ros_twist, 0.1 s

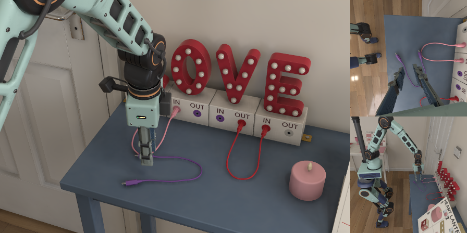R 472 -152 84, 11 5 -99, 98 13 12, 30. Camera -287 -421 817, 75 20 -62, 24 -97 -3

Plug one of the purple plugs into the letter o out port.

twist: {linear: {x: -0.058, y: 0.067, z: -0.077}, angular: {x: 0.47, y: 0.43, z: 0.72}}
gripper: {position: 0.030}
